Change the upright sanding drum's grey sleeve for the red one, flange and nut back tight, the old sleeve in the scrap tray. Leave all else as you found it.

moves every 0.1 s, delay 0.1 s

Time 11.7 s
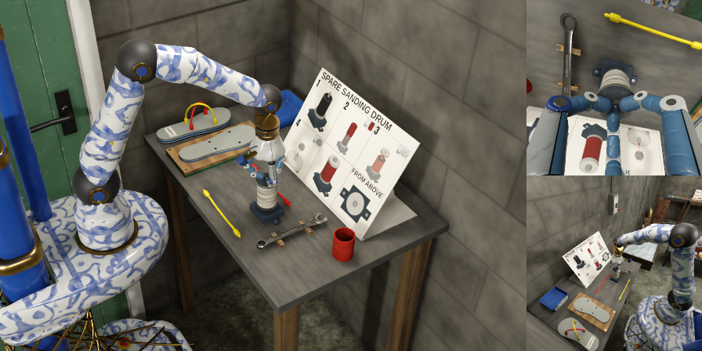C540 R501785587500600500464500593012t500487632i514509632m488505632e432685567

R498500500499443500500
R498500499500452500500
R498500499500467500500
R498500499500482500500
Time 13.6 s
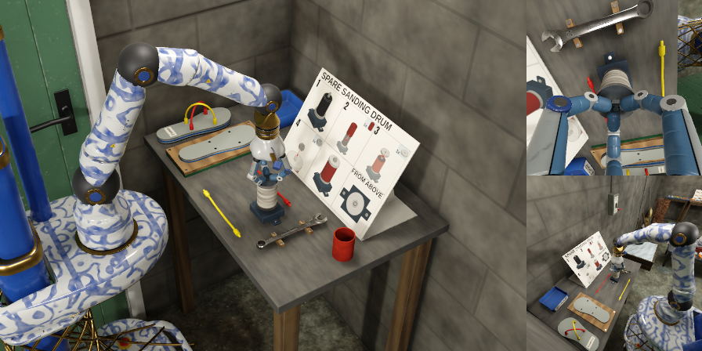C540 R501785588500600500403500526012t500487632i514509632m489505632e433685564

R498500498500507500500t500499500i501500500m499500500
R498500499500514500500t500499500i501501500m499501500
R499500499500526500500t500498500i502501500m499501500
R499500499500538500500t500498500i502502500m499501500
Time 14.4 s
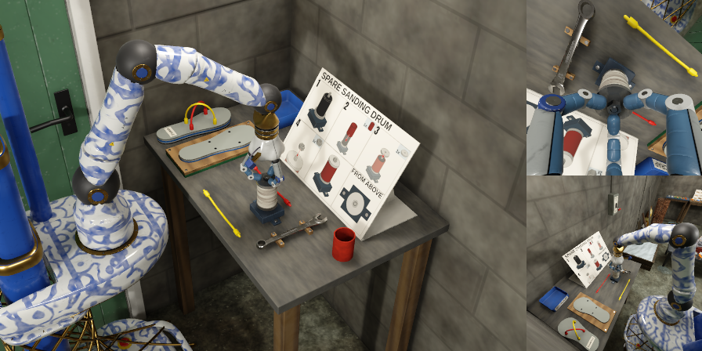C540 R501785587500600500454500589026t500479633i519511632m482509632e432685566

R500500500500554500500m500501500
R500500501500554500500
R500500501501553500500
R500499500501553500500
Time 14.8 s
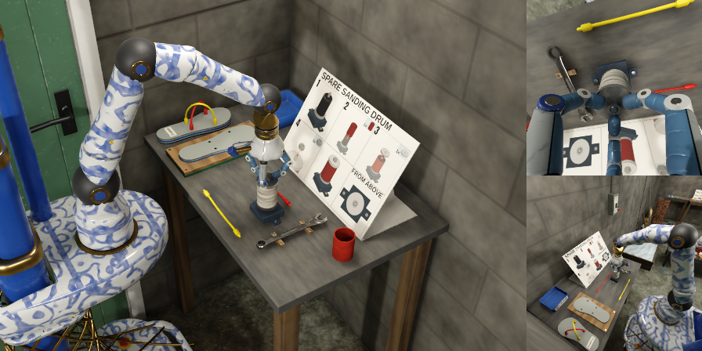C540 R501785587500600500530500595026t500479633i518510633m481511632e431685568

R500499499500553500500
R500500500500554500500
R500500500501553500500
R500500500501553500500
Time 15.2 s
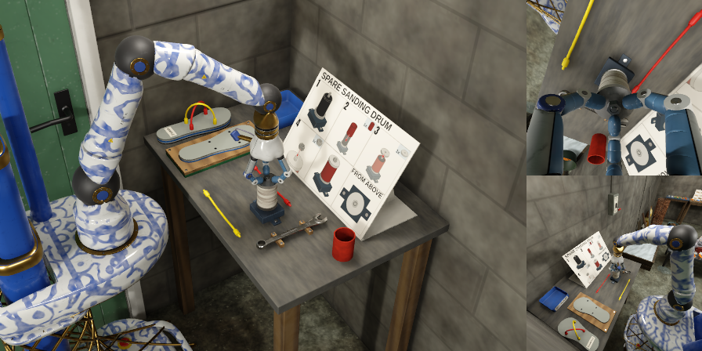C540 R501785587500600500589500546026t500479633i518510633m481511632e431685571

R500500500501553500500
R500500500500554500500
R500500500500553500500
R500500500500553500500
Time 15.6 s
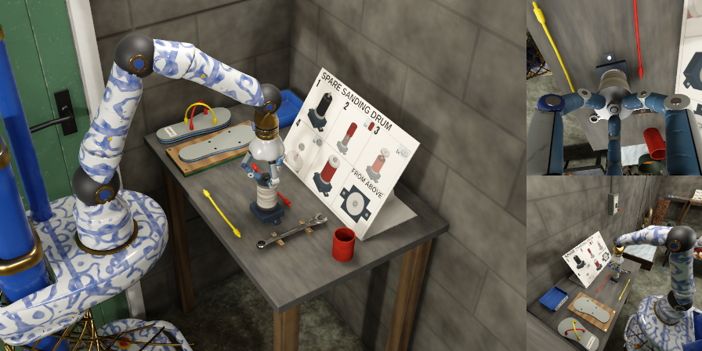C540 R501785587500600500596500471026t500479633i518510633m481511632e430685573

R500499500501553500500
R500499500501554500500
R500500500500554500500
R500500500500553500500
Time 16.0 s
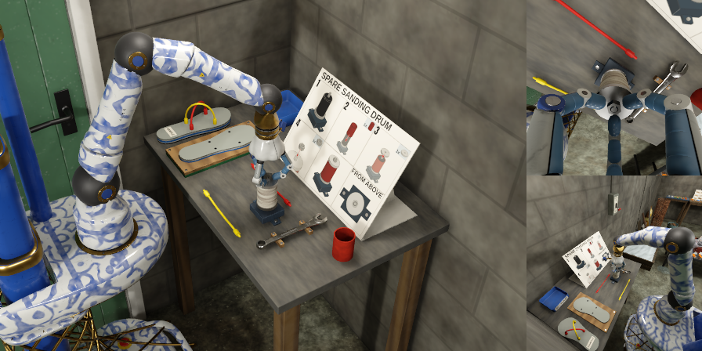C540 R501785587499600500548501412026t500479633i518510633m481511632e430685576

R500500500500553499500
R500500500500554499500t500503500i497499500m502498500
R500500500500554500500t500505500i495498500m504497500e497503513
R500499500501551500500i495497500
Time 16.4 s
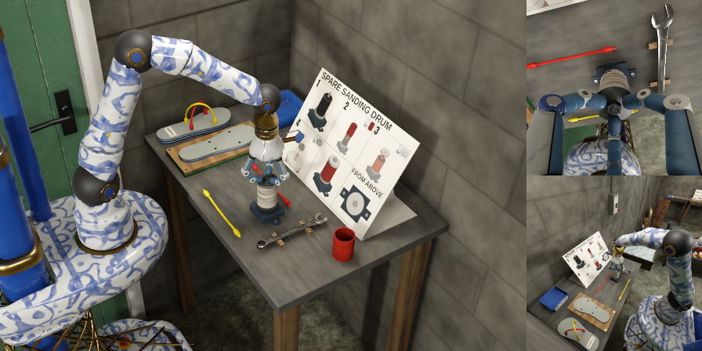C540 R501785587500600500472500404024t500481633i517510633m482510632e429686580

R499499500501538500500t500504500i496497500m504498500
R499500500500524500500t500504500i495497500m504498500
Rt500501500i499500499m504498500
R500500500500501500500t500498500i500500499m502499500
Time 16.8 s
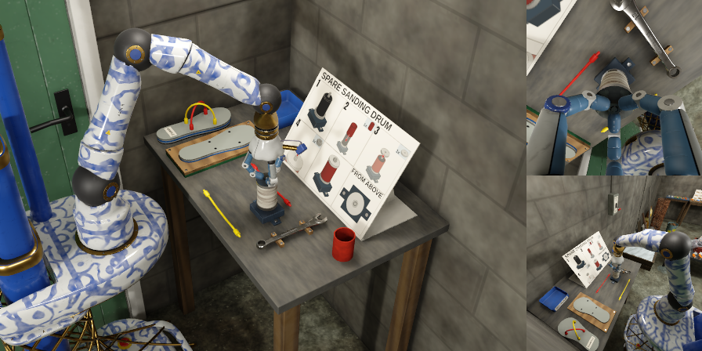C540 R501785587500600500430500429014t500485633i513507634m487508633e428687584

R500500500500493500500t500502498i494497496m503498497
R500500500500486500500t500506496i491495494m506496495
R500500500500474500500i491495494m507496494
R500500500499463500500m507497495
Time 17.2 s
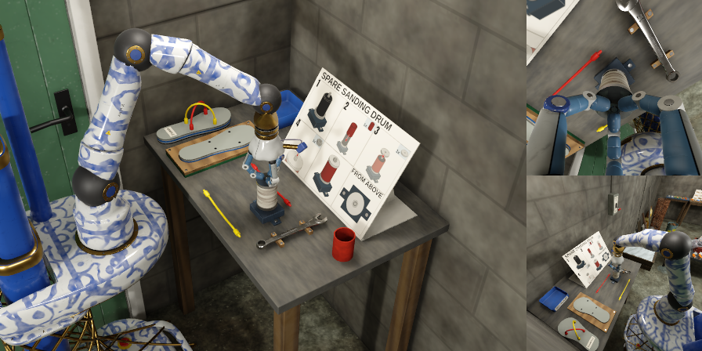C540 R501785587500600500441500420013t500486632i512507633m487507632e428687583

R500500500499453500500i491494494m508496495
R500499501500449500500t500506497i490494494
R500499500500447500500i489494493m509495494
R500500500500447500500t500507496i489493492m510495493
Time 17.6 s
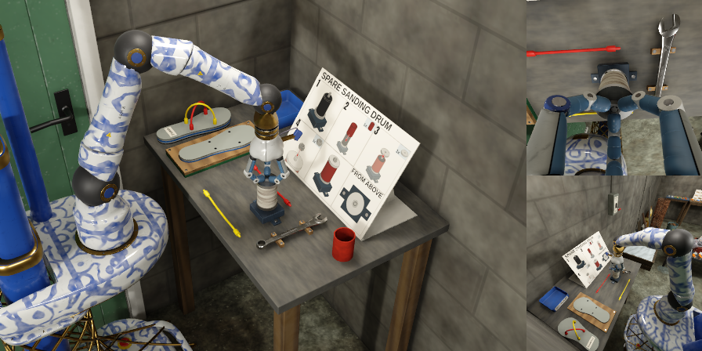C540 R501785587500600500505500400012t500486632i512507633m488507632e429686580

R500500500499447500500
R500500501499446500500
R500500501500446500500
R500500500500446500500
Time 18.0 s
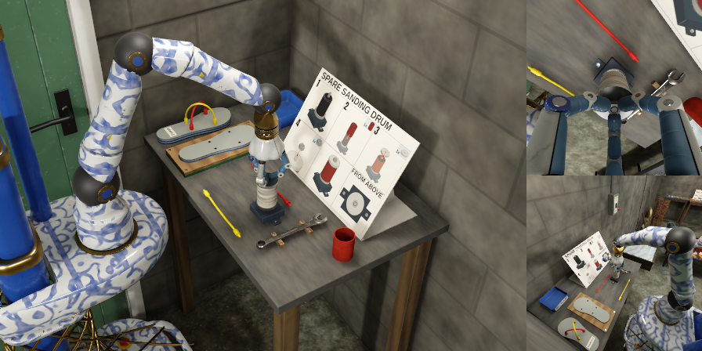C540 R501785587500600500574500433012t500486632i512507633m488507632e429685576

R500500500500447500500
R500500501499446500500
R500500501499446500500
R500500501499447501500
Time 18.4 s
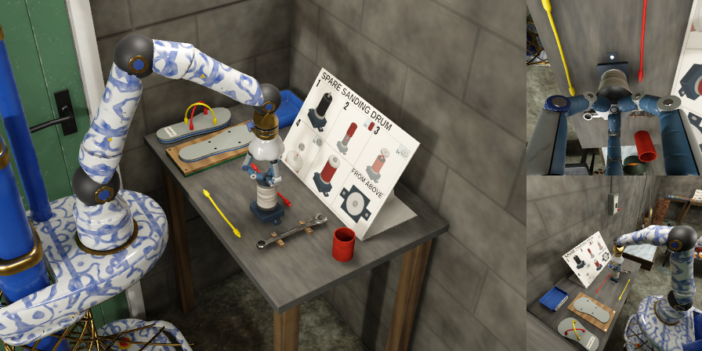C540 R501785587500600500600500504012t500486632i512507632m488507632e430685573

R500500500499447501500
R500500501500447500500
R500500501500447500500
R500500501500446500500i488494492
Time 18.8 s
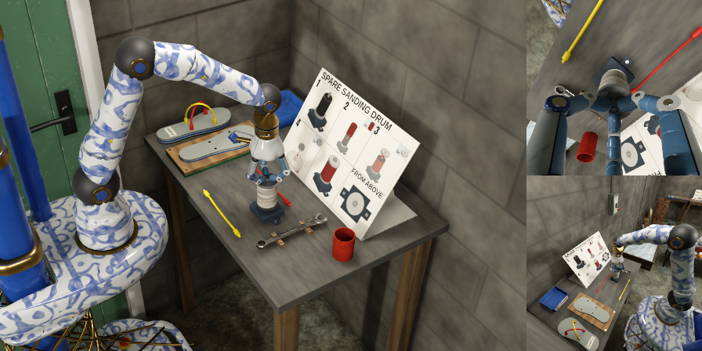C540 R501785587500600500568500573012t500486632i512507632m488507632e431685570

R500500501499447500500
R500500500499447500500
R500500500500446500500
R500500501500446500500
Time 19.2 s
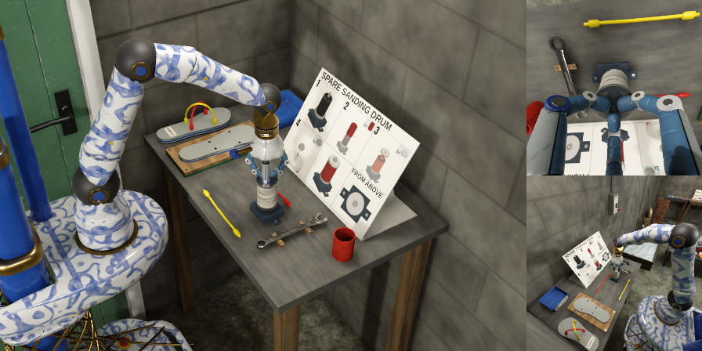C540 R501785587500600500498500600012t500486632i512507632m488507632e432685567

R500500501500446500500
R500500501499447500500
R500500501499447500500
R500500501500449500500
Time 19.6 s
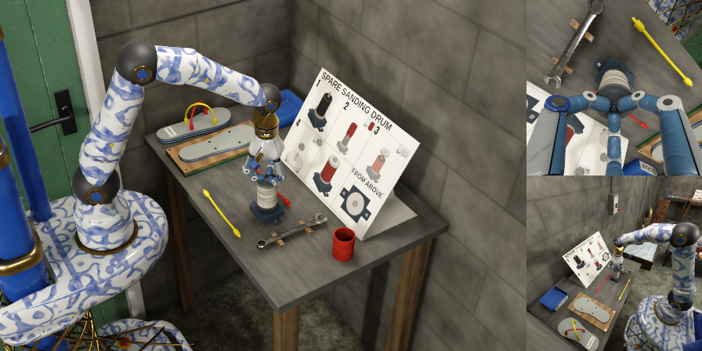C540 R501785587500600500428500570012t500486632i512506632m488507632e432685565

R500500500500461500500
R500500501500476500500i487495491m509495494
R500500501500489500500
hold
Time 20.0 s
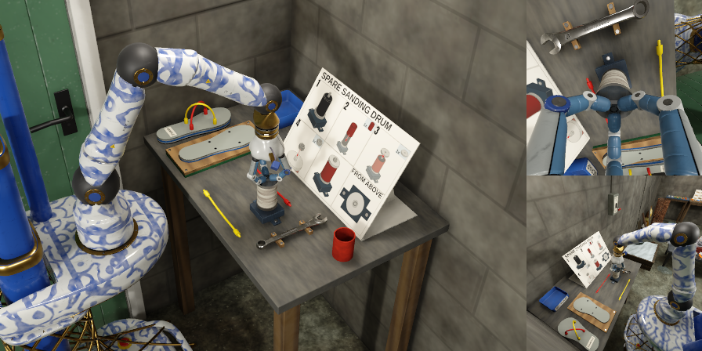C540 R501785587500600500404500527012t500486632i512506632m488507632e433685563

hold
Rt500505497i490496494m507496496
R500500501500502500500t500502499i496499498m502499499
R500500501500508500500t500499500i501500500m499500500
R500500501500515500500t500499500i501500500m499501500
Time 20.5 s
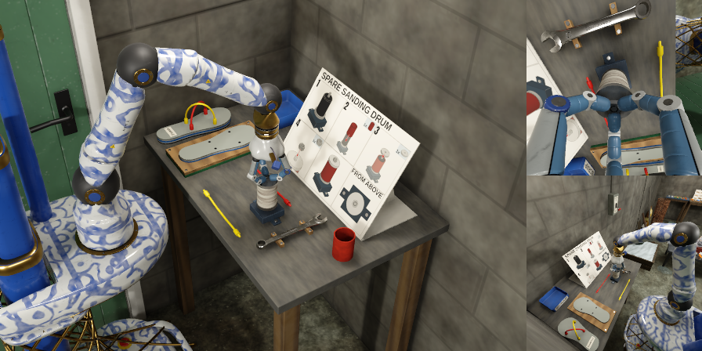C540 R501785587500600500404500527013t500485632i513507633m488507632e433685563

R500501500500527500500t500498500i501501500m498501500
R500501500500538500500t500498500i501502500m498501500
R500500500500546500500t500495500i504503499m495502500
R500499500500551500500t500495500i504504499m496502500
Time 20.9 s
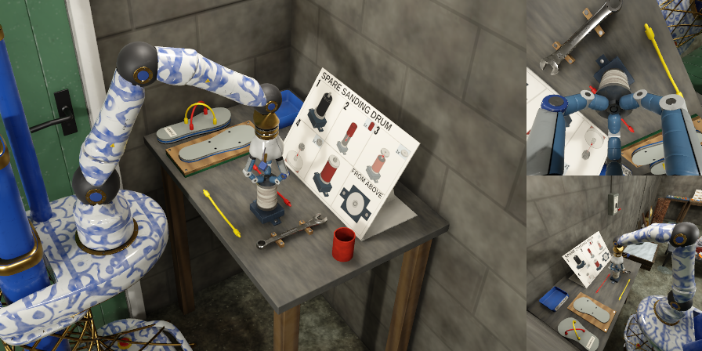C540 R501785587500600500425500566018t500482633i515508633m486508632e433685564

R500499500500553500500t500496499
R500500500500554500500t500499500i501501500
R500500499500554500500t500501500
R500500499501553500500
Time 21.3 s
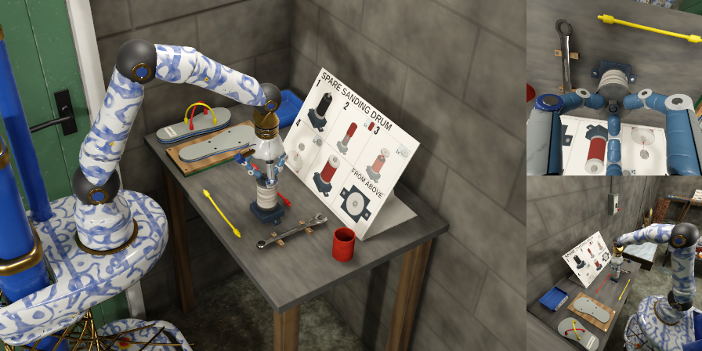C540 R501785587500600500492500600027t500478632i518511632m482510632e432685566

R500499500501553500500
R500499500500553500500e497500510
R500500500500554500500
R500500500500553500500
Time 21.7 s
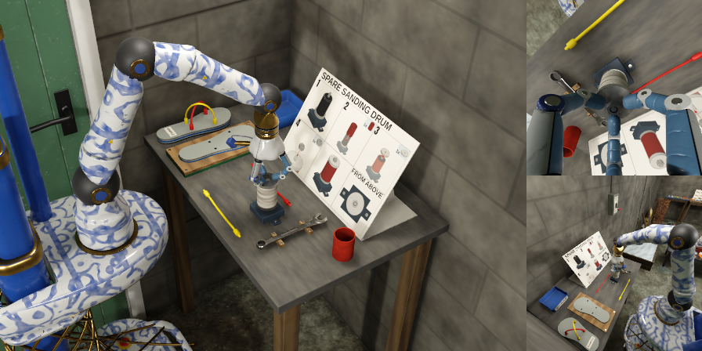C540 R501785587500600500564500577026t500479632i518511632m482510632e431685569

R500500499501554500500
R500500500501553500500
R500500500500553500500
R500500500500553500500
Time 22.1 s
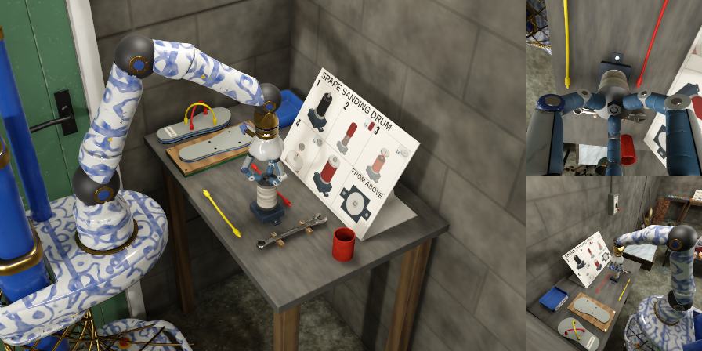C540 R501785587500600500600500510026t500479632i518511632m482510632e430685572

R500500500500554500500
R500500500500553500500
R500499500501553500500
R500499500501553499500
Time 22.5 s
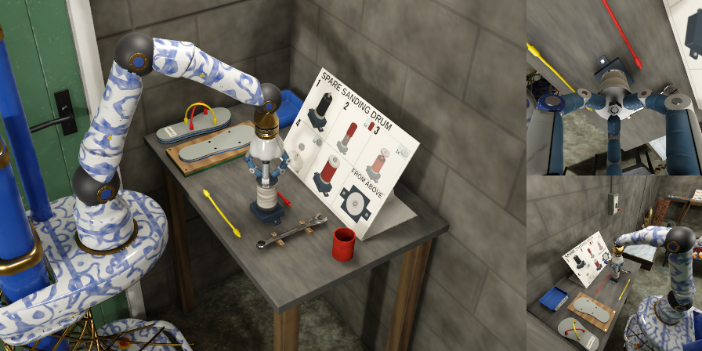C540 R501785587499600500578500437026t500479632i518511632m482510632e430685575

R500500499500554500500
R500500500500554500500
R500500500500553500500
R500500500500553500500t500503500i498499500m502499500
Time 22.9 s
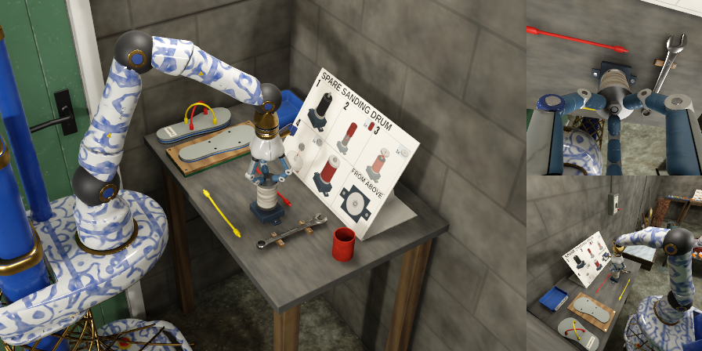C540 R501785587500600500511500401026t500479632i518511632m482510632e429686578

R500500500500553500500t500505500i496498500m504498500
R500499500501551500500i496498500
R500499500501539499500t500504500i496497500m504498500
R500500500500524500500t500504500i496497500m504498500
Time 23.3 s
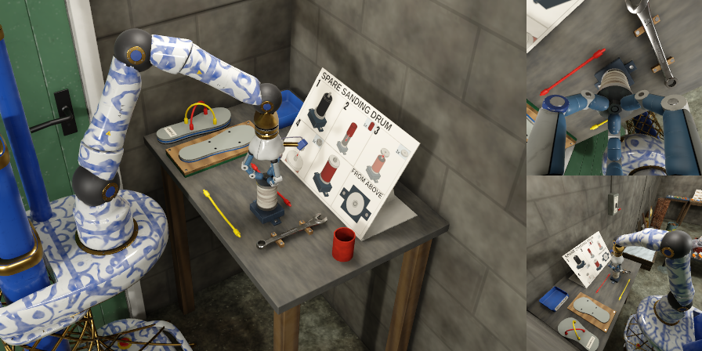C540 R501785587500600501441500420018t500484632i515509632m486508632e428686582

Ri496497500m504498500
Rt500500499i498499499m501499499
R500500500500493500500t500503497i494497495m505497496
R500500500500485500500t500506495i490495492m509494493
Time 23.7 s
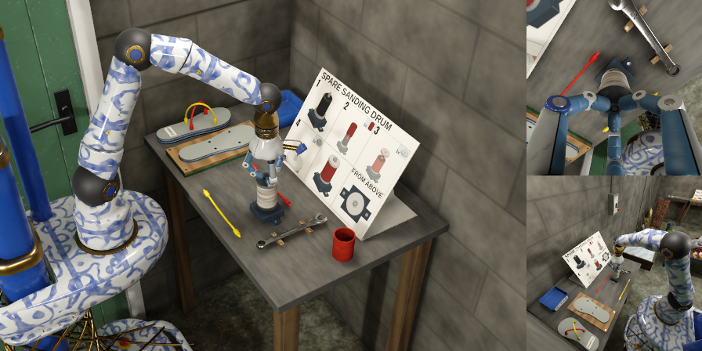C540 R501785587500600500431500428014t500485632i513507633m487508633e428687583

R500500500500474500500t500506496i491495493m508495494
R500500500499463500500t500505497i492495494
R500500500499453499500i491495494m508495494
R500500500500449500500t500506496i490495493m509495493
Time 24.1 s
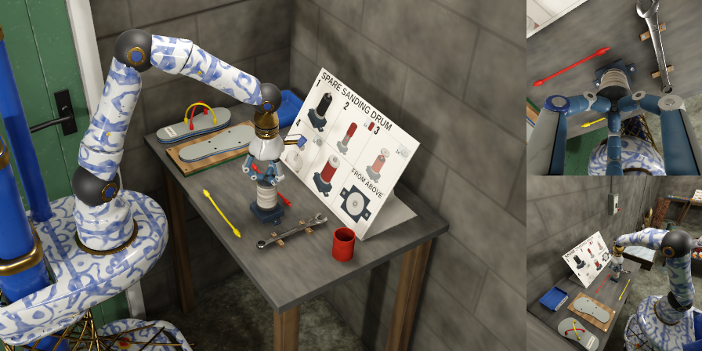C540 R501785587500600500467500406012t500486631i513507632m488507632e428686581

R500500500500447500500t500506497
R500500500500446500500
R500500500500446500500m509494494
R500500500499447500500
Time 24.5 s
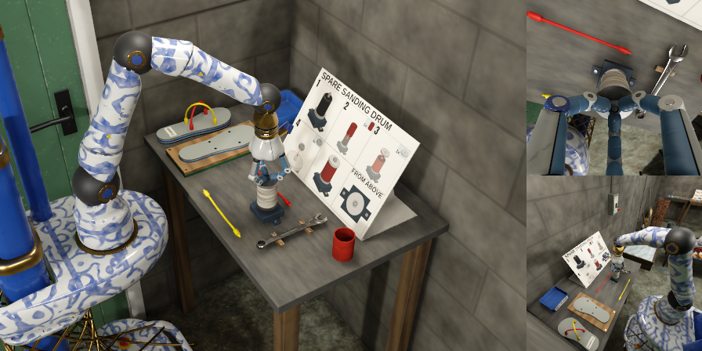C540 R501785587500600500542500409012t500486631i513507632m488507631e429685577

R500500501499447500500
R500500501500447500500
R500500501500446501500
R500500500499446500500
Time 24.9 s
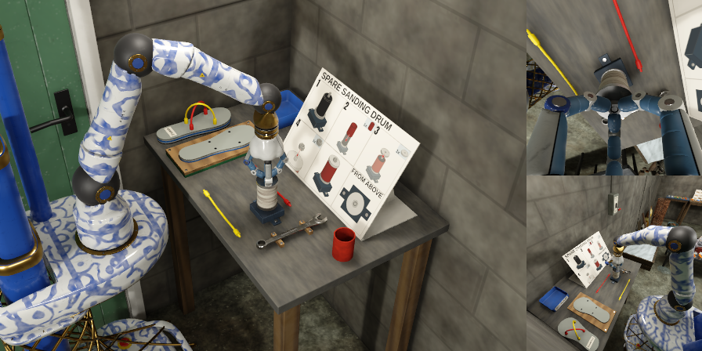C540 R501785587500600500594500465012t500486632i512507632m488507632e430685574

R500500501499446500500
R500500501500446500500
R500500501500447501500
R500500501500447500500
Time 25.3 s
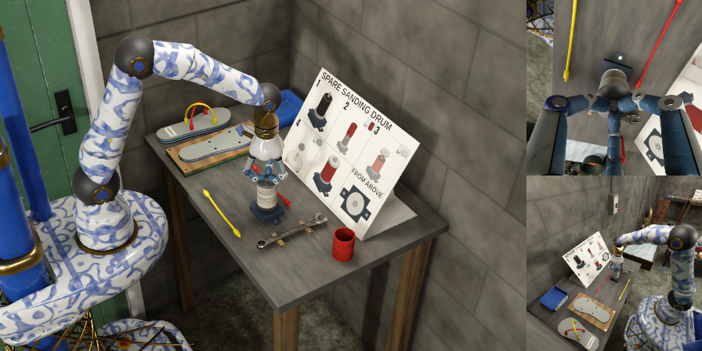C540 R501785587500600500591500542012t500486632i512507632m488507632e430685571

R500500501499447500500
R500500501499446500500
R500500501500446500500
R500500501500447500500
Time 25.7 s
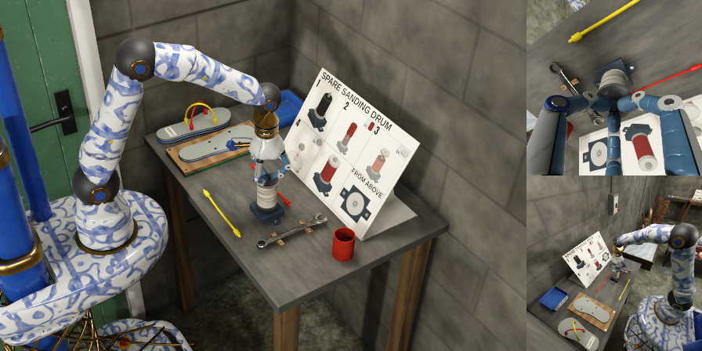C540 R501785587500600500535500594012t500486632i512507631m488507632e431684568

R500500501499447500500
R500501501499446500500t500506496i491496494m509494493
R500501501500446500500
R500500500500447500500
